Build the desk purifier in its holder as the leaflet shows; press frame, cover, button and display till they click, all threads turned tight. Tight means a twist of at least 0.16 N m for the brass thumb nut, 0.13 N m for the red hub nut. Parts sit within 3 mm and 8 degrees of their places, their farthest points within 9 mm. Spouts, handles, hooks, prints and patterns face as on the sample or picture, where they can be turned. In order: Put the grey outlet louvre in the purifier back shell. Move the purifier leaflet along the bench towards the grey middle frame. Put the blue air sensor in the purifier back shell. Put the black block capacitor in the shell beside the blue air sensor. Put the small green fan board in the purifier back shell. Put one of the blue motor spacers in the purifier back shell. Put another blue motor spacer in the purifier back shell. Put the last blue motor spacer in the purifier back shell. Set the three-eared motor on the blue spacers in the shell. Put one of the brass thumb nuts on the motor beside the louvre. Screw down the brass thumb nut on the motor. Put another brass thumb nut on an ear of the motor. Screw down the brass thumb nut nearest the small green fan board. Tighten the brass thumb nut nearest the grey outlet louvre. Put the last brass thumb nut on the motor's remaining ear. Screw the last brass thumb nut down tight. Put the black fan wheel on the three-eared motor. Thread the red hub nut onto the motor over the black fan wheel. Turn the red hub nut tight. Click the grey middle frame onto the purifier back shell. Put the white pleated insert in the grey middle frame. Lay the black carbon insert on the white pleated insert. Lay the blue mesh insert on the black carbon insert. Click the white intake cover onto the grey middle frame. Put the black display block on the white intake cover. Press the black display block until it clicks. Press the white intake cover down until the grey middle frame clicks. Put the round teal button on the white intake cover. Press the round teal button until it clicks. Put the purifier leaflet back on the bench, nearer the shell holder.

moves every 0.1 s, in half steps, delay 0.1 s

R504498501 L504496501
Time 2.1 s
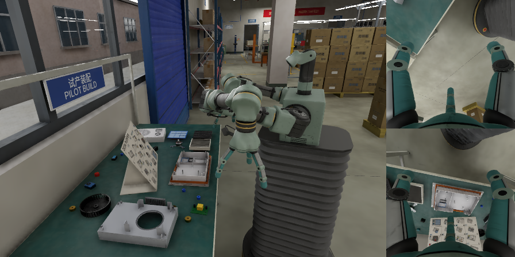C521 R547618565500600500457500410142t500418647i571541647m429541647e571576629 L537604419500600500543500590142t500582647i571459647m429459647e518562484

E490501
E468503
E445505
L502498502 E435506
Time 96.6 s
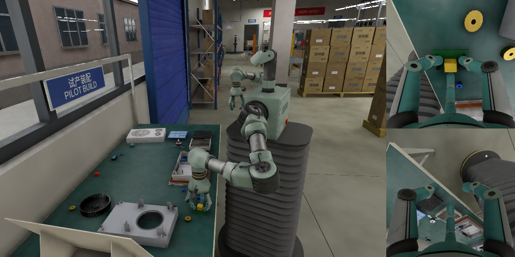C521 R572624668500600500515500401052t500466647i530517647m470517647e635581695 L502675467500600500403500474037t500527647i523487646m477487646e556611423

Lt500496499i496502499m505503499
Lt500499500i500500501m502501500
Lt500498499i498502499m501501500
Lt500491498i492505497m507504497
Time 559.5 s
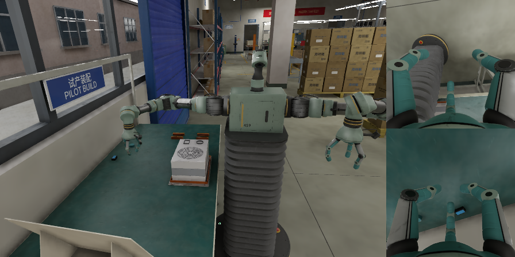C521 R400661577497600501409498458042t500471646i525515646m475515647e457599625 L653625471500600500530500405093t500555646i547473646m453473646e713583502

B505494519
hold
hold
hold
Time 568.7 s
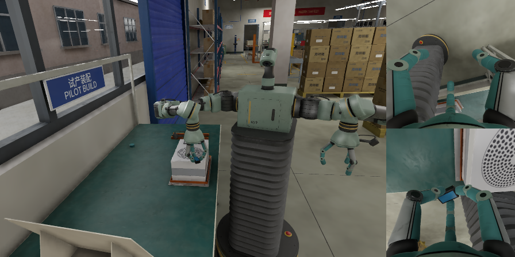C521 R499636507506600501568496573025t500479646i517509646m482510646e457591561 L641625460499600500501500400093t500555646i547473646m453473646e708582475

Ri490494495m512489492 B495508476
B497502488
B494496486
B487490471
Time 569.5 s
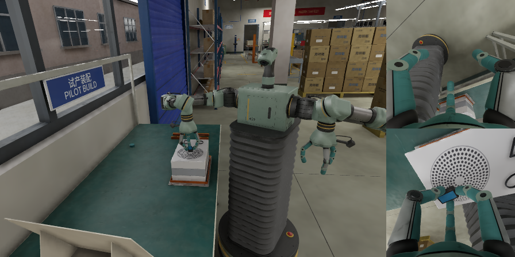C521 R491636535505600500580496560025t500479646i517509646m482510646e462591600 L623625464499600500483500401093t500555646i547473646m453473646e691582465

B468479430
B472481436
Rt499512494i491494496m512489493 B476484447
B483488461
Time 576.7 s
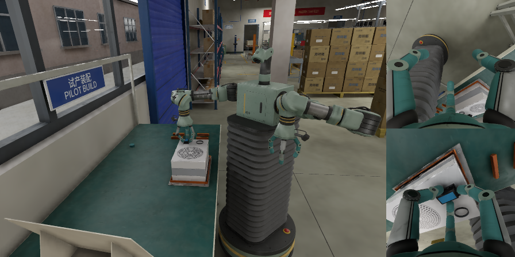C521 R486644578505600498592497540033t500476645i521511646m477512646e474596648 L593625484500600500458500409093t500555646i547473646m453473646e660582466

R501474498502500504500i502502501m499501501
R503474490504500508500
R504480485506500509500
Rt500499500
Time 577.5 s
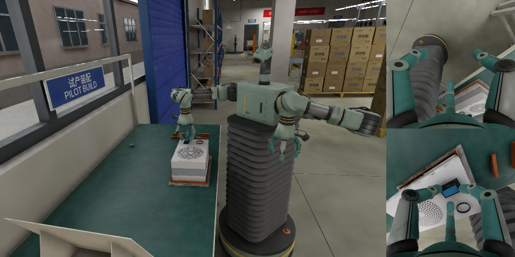C521 R486640576500600500592500540039t500472646i524514647m476514647e473592644 L593625484500600500458500409093t500555646i547473646m453473646e660582466

Rt500512500i489494499m512494499
Rt500512500i490494499m510494499
Rt500503499i496497498m505497498
Rt500502500i498499500m502499500
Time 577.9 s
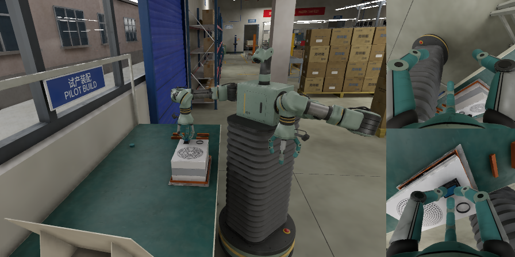C521 R486640576500600500592500540013t500485647i513507646m487507647e473592644 L593625484500600500458500409093t500555646i547473646m453473646e660582466

Rt500502499i498499499m503499499
Rt500507498i493496497m507496497
Rt500499500i501500500m500499500
Rt500502499i496498498m504498498
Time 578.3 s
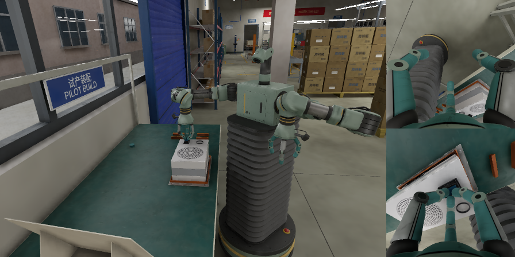C521 R486640576500600500592499540004t500490645i509505645m492505645e473592644 L593625484500600500458500409093t500555646i547473646m453473646e660582466

Rt500500501i501501502m498501502
Rt500502499i498499499m502499499
Rt500505498i494497497m507496497
Rt500498501i502501501m499501501
R502500501t500502500i497499499m503499499
R502506501t500501500i499499500m502499499
R502512501t500505498i493496497m507496496
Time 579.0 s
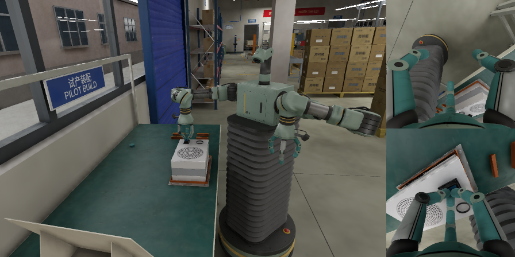C521 R486640576500600500592499540001t500491646i507504645m493504646e473592644 L593625484500600500458500409093t500555646i547473646m453473646e660582466

R500514503t500499501i501501502m498501501
R500512503
hold
Rt500497502i502502501
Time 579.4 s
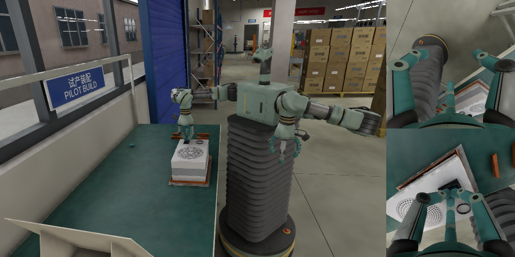C521 R486641576500600500592500539000t500492645i507504645m493504645e473592644 L594625484500600500458500409093t500555646i547473646m453473646e660582466

Rm498501501
Rt500496502i503502502
Ri503502502m497502502
Rt500495503
R502514504i504502502m496502502
R502516504t500494503i504503503
Rm496502503
Ri504503503
Rt500493503i505503503m496502503
Rm495502503
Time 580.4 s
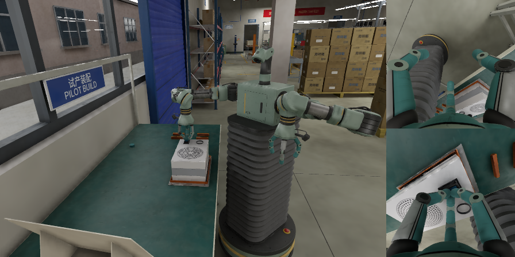C521 R486641576500600500592500539001t500491646i507504646m493504646e473593644 L594625484499600500458500409093t500555646i547473646m453473646e660582466

hold
Rt500493504i505504503m494503503
Rt500492504i506504503
R500520503
Ri506504504
Rt500491504m493503504
Ri506505504
Rm493504504
Rt500490504i507505504m492504504
hold
Ri507506504
R499522504m491505504
R499524504t500489504i508506504
hold
Rt500490504i508506504
Rm491505504
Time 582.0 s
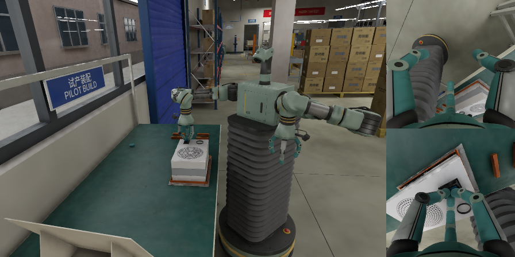C521 R486640576500600500592500539003t500490646i508505646m492505646e473593644 L594625484499600500458500409093t500555646i547473646m453473646e659582466

Rt500491504
R501524506
Rt500492504i509505504
hold
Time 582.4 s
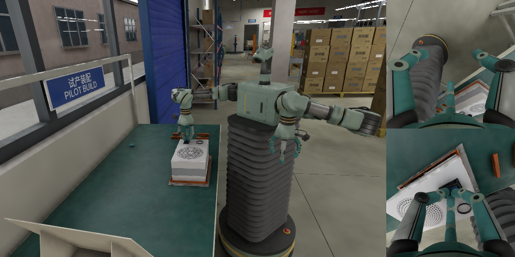C521 R486640575500600499592501540005t500489647i508506646m491505646e473593644 L594625484500600500458500409093t500555646i547473646m453473646e659582466

Rt500493504i509505505
Rm492503504
R501526506i509503504
R501528506i509503504m492502504
Rt500493503
Rm493502504
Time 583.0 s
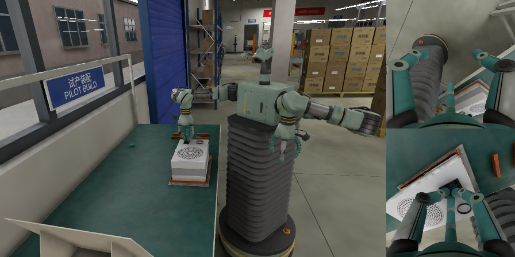C521 R486641575499600499592501539006t500489647i508506647m491506647e473593644 L594625484499600500458500409093t500555646i547473646m453473646e659582466

Ri509503504
R501530506t500494503i509502504m493501503
hold
R501528506
R501518506t500495502
R501502506i509502503
R504488495t500496502m494501503
R509478482
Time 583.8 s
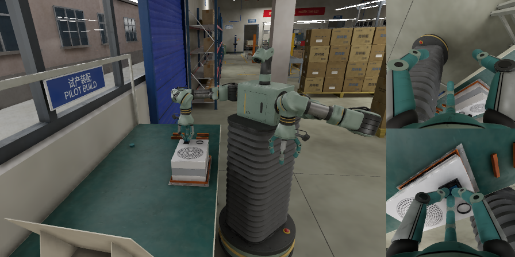C521 R486640575500600500592500540007t500488648i510506647m490505647e473592644 L594625484500600500458500409093t500555646i547473646m453473646e659582466

R518480451t500498501i505501502
R529488419t500503498i496499498m503499498
R537502400t500504498i493498497m505499497
R537510395t500504498i493498497m505499497
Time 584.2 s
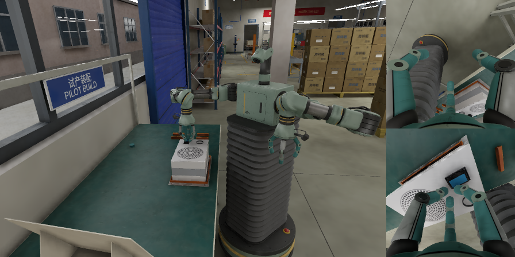C521 R489638567501600500592499540013t500487648i514507649m487506649e473591637 L593624484500600500458500409093t500555646i547473646m453473646e660582466

R528520418
R518528451
R507530480
R502526497
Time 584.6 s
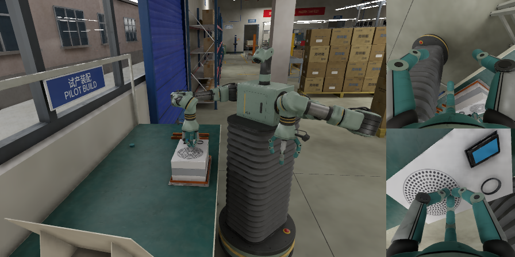C521 R493642554500600501592499540005t500490647i509505647m490505647e475592621 L594625483500600500458500409093t500555646i547473646m453473646e660582466

R502520501
R500514503
R500512503
R500512503i499500500m501499500
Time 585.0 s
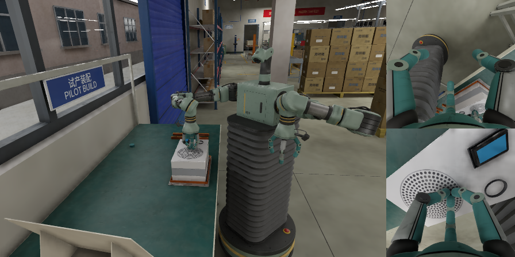C521 R493644553500600500592500539005t500490647i509505647m491505647e475595621 L594624484500600500458500409093t500555646i547473646m453473646e660582466

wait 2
R500518503
R500524503
R500530503
R500534503
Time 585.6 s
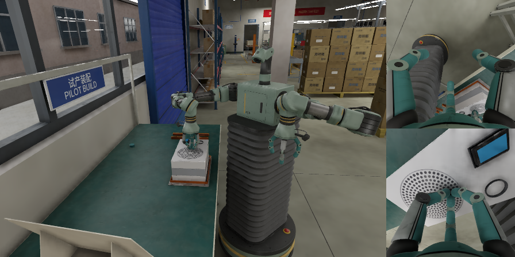C521 R493644553500600500592500539004t500490646i509505646m491505646e475595621 L594625484499600500458500409093t500555646i547473646m453473646e659582466

R500536503
Ri499500501
Ri499500500
Rt500504498i494497497m505496497
Rt500508496i490494494m510493494
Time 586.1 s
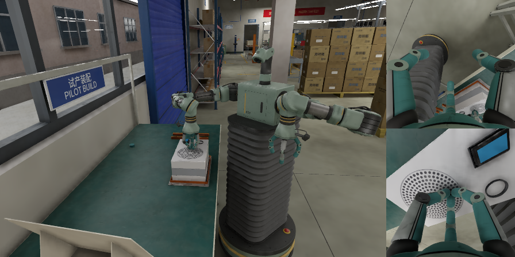C521 R493644553500600499592501539004t500491646i509505646m491506646e475595621 L594625484499600500458500409093t500555646i547473646m453473646e659582466

Rt500509496i488493493m512492493
hold
R505532506
R505534506
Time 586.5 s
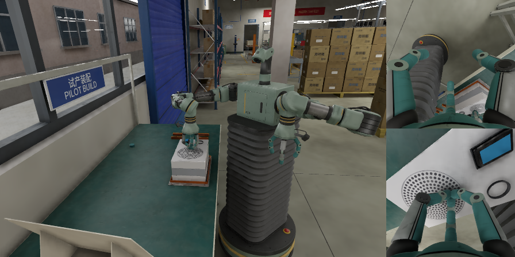C521 R493645553499600499592501539000t500494644i506504644m494504644e475595621 L594625484500600500458500409093t500555646i547473646m453473646e659582466

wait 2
R505518506
R505500506
R505480506
R503464512t500506497m509494494
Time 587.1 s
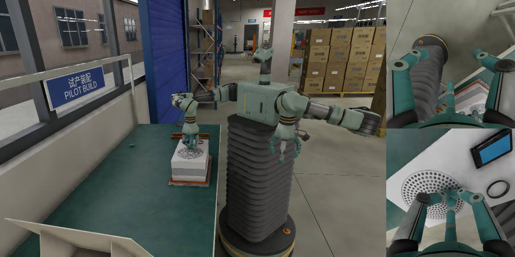C521 R493645553500600500592500539000t500493644i506504644m494504644e475595620 L593625484500600500458500409093t500555646i547473646m453473646e659582466

R495460539500498497500t500500498i497498497m503498497
R484468573498500496500t500488501i509505501m491505501
R471486607496500495500t500481502i517510502m483510502e487508609
R465494622495500494500t500482502i517510502m483510502
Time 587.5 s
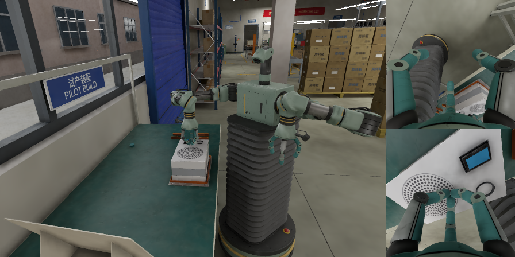C521 R492640559501600500592499540007t500487645i510505644m491505644e474592625 L594625483500600500458500409093t500555646i547473646m453473646e660582466

R468500611i511507502
R475498589498500496500
R487498553500500497500
R493498525
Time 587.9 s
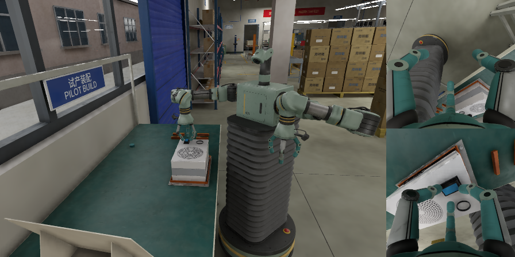C521 R487640575504600498592497540038t500472646i523513647m477514646e473593645 L593624484500600500458500409093t500555646i547473646m453473646e660583466

R500508507
R500516503
R500522503
R500520503
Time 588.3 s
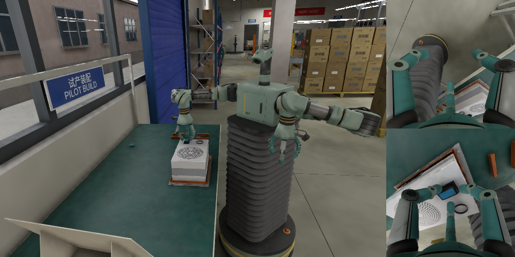C521 R486641578505600498592497540039t500472646i524514647m476514646e473594648 L593625484500600500458500409093t500555646i547473646m453473646e660583466

R500512503
hold
hold
Rt500504501i496498500m503498501
Rt500511501i495497500m509495501
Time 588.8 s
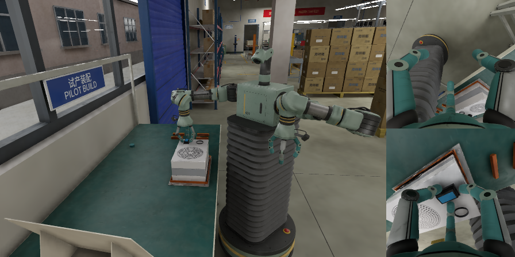C521 R486644578505600498592497540039t500472646i524514647m476514646e474596648 L593625484500600500458500409093t500555646i547473646m453473646e660583466

Rt500508500m509495500
Rt500504500i495497500m505497500
Rt500504498i499499499m503498498
Rt500508497i494497497m508495496
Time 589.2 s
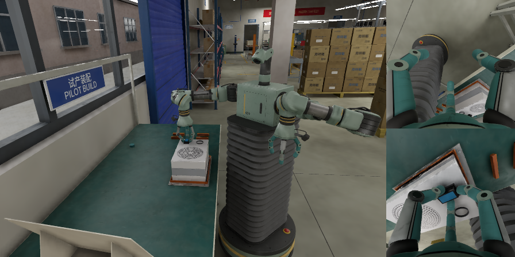C521 R486643578505600498592497540028t500478648i519511647m481512648e474596648 L593625484500600500458500409093t500555646i547473646m453473646e660583466

Rt500512495i490494494m513492493
Rt500514494i488493494m516490492
Rt500510496i493496497m512492494
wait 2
R502496504
R502494504
Rt500510496i492495496m514491493
Rt500512495i490495495m515490492
Rt500513495i489494495m516489492
hold
Rm517489491
hold
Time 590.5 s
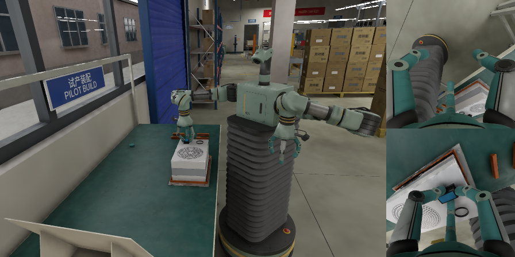C521 R486643578505600498592497540024t500480647i516509646m481512648e474596648 L593625484500600500458500409093t500555646i547473646m453473646e660583466

R500498503
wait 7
Rt500509496i493496496m511492494
Rt500503499i498499499m503497499
Rt500499500i501500500m499500500
Rt500498500i502501500m498501500
Rt500497500i503502500m497502500
Rt500495500i504502500m496502500
Rt500493499i505503500m496502499
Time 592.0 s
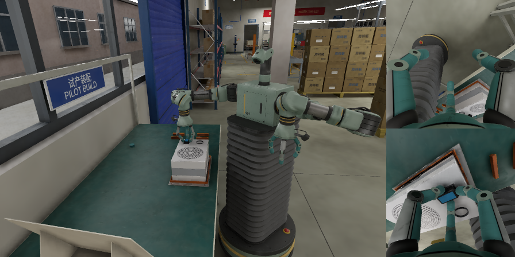C521 R486643578505600498592497540029t500478647i518511646m479513648e474596648 L593625484500600500458500409093t500555646i547473646m453473646e660583466

Rt500495499m498501499
Rt500498499i503501500
Ri502501501m500499500
Rt500501500
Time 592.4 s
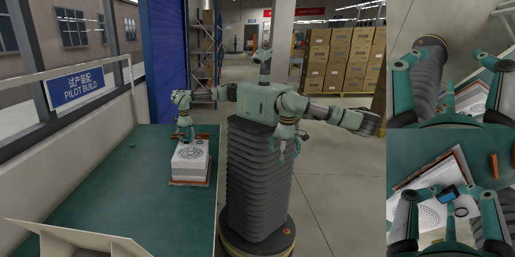C521 R486643578505600498592497540039t500472646i524514646m476514647e474596648 L593625484500600500458500409093t500555646i547473646m453473646e660583466

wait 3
R502476507
R502458517500502500500t500496500i504502500m497502500
R501454554500514500500t500494500i505503500m495503500
R501466594500528500500
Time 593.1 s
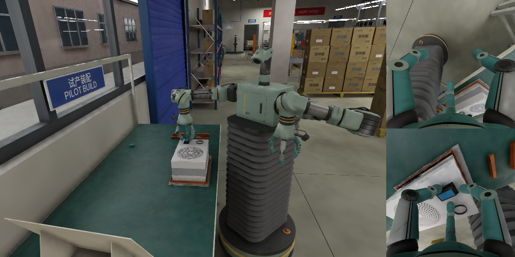C521 R486640579505600498592497539042t500470646i525515647m475514647e474594649 L593625484500600500458500409093t500555646i547473646m453473646e660583466

R499482636500542500500
R500492658500550500500
R498496670502554501500
R499498673502554501500
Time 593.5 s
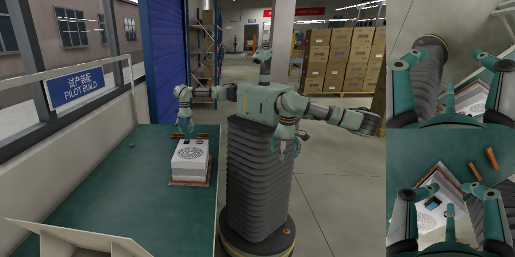C521 R485637600504600497598497517050t500467646i529517647m471517647e477592667 L593625484500600500458500409093t500555646i547473646m453473646e660583466

R500498671502552501500
R500498671503552500500
R500498671503552500500
R502498672503554500500
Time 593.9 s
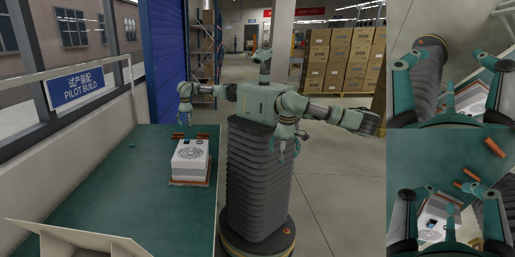C521 R485637628502600496599497487051t500467646i529517647m471517647e492591695 L593625484500600500458500409093t500555646i547473646m453473646e660583466

R502498672502554501500
R502498672502554501500
R500502671502554501500e646472582
R501510670503554500500e637480565
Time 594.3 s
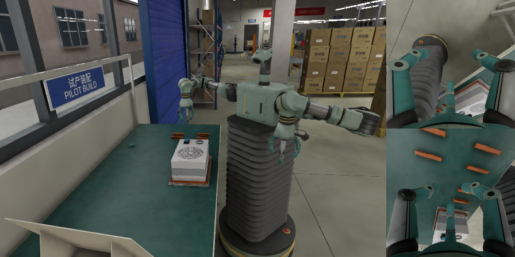C521 R485637656501600496591498458051t500467646i529517647m471517647e516585717 L593624484500600500458500409093t500555646i547473646m453473646e659583466

R500520668503554500500e625492550
R499530666503554500500
R501538667503554500500
R501542667503552500500
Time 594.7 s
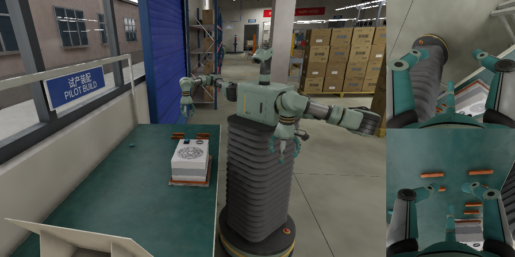C521 R484641683501600497574497433051t500467646i529517647m471517647e538583726 L593624484500600500458500409093t500555646i547473646m453473646e659583466

R501542667503552500500
R501542667503554500500e551510509
R499540666503554500500e538516506
R500540664504554501500e522522504
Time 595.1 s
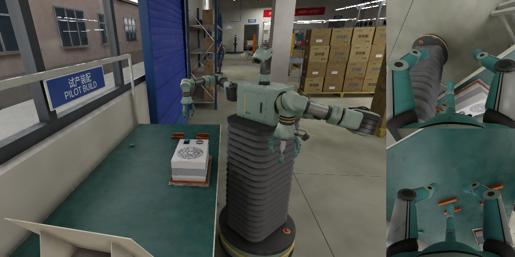C521 R484648711501600498550498414051t500467646i529517647m471517647e551583729 L593625484500600500458500409093t500555646i547473646m453473646e659583466

R500540664504554501500e506520502
R502542665503554500500e494526501
R500540664503552500500
R499538656503550500500
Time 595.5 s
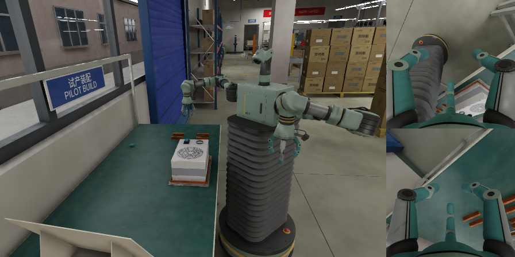C521 R484655738500600498522498402051t500467646i529517647m471517647e553586730 L593624484500600500458500409093t500555646i547473646m453473646e659583466

R500532631503542500500
R500524598503532500500
R501510558502520501500
hold
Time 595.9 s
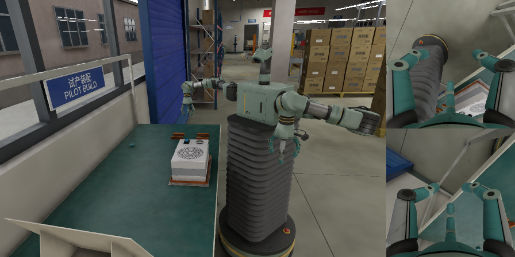C521 R484661759501600499499499400051t500467646i529517647m471517647e546590729 L593625484500600500458500409093t500555646i547473646m453473646e659583466

hold
hold
hold
hold
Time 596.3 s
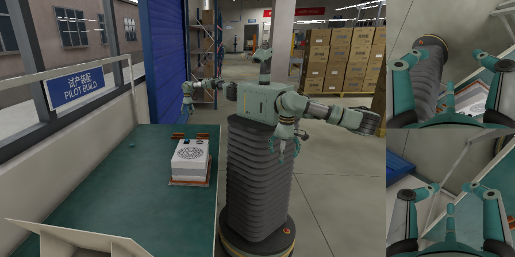C521 R484661760500600499496499400051t500467646i529517647m471517647e545590728 L593624484500600500458500409093t500555646i547473646m453473646e659583466

hold
R501498498
hold
R502498497
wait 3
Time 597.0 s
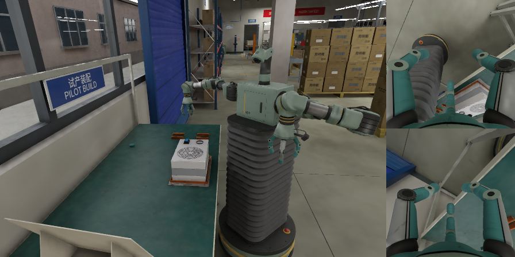C521 R483661760500600499496499400051t500467646i529517647m471517647e545591728 L593624484500600500458500409093t500555646i547473646m453473646e659582466

B500500501
B500500509
B500500524
B499499542
B499499556
B499498566
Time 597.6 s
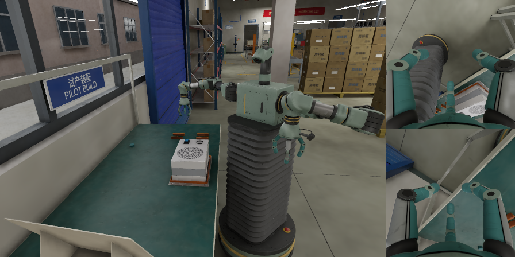C521 R474661753500600499502499400051t500467646i529517647m471517647e537591725 L600624484500600500463500407093t500555646i547473646m453473646e667582470

B499498572
B498498572
B498499568
B499499558
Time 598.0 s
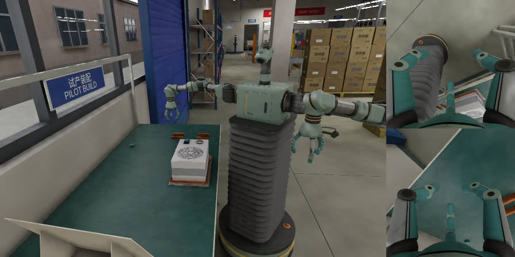C521 R447661725500600499522499402051t500467646i529517647m471517647e514591710 L623624486500600500482500402093t500555646i547473646m453473646e692583486

B500499545
B500499528
B500499514
B500496513
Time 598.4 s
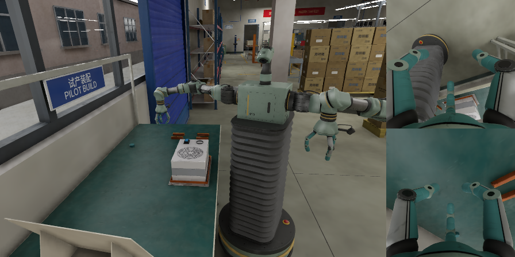C521 R432661703501600500535499406051t500467646i529517647m471517647e501590697 L639625490499600500495500400093t500555646i547473646m453473646e707583499

B500490526
B500483544
B500478558
B501474568
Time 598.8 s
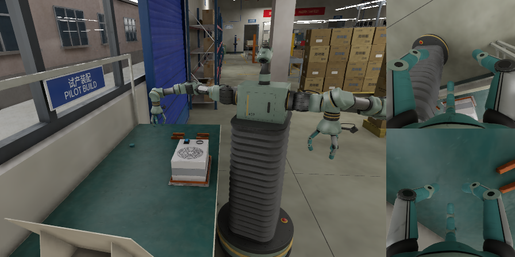C521 R423660692500600499541499409051t500467646i529517647m471517647e491591691 L645625494499600500503500400093t500555646i547473646m453473646e711583508

B501472572
B501472572
B501475566
B501479556
